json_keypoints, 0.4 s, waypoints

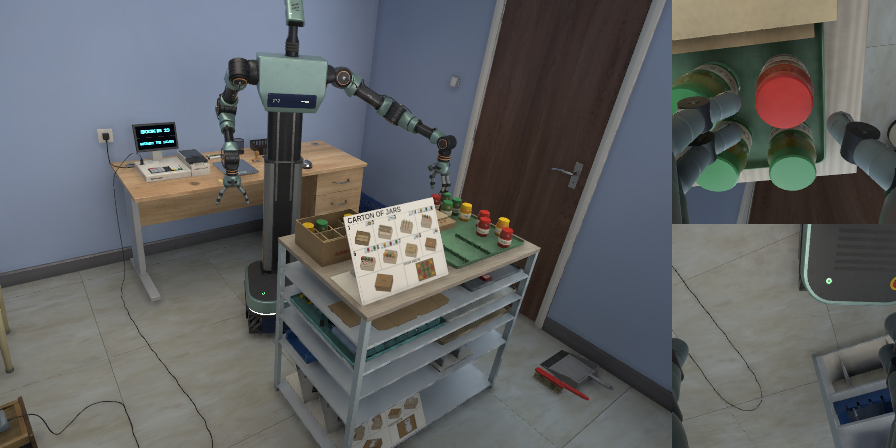R 98 -278 802, 0 1 -100, -9 100 1, 126, tips 0 -75 146, 12 74 147, -12 74 147. L 368 703 978, 0 0 -100, -97 -23 0, 57, tips 0 38 145, 12 -36 146, -12 -36 147. Base. Camera 2214 -298 1751, -86 24 -45, 22 97 9
{"right": {"points": [97.6, -278.7, 921.7, 104.0, -350.5, 801.1, 91.5, -204.9, 802.3], "thumb": [0.0, -74.9, 145.6], "index": [11.5, 73.7, 146.7], "middle": [-11.5, 73.7, 146.7]}, "left": {"points": [368.2, 703.2, 1098.0, 330.8, 694.8, 977.9, 406.0, 712.2, 978.1], "thumb": [0.0, 37.9, 145.4], "index": [11.5, -36.4, 146.4], "middle": [-11.5, -36.4, 146.5]}, "base": [0.0, 0.0, 0.000]}

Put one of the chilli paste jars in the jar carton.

{"right": {"points": [97.5, -278.7, 921.8, 103.9, -350.4, 801.1, 91.4, -204.9, 802.4], "index": [11.5, 73.6, 146.8], "middle": [-11.5, 73.6, 146.8]}, "left": {"points": [367.2, 701.7, 1072.0, 332.7, 694.0, 952.0, 401.9, 710.0, 952.1], "thumb": [0.0, 34.4, 145.4], "index": [11.5, -33.4, 146.4], "middle": [-11.5, -33.3, 146.5]}, "base": [-0.1, -0.1, 0.000]}
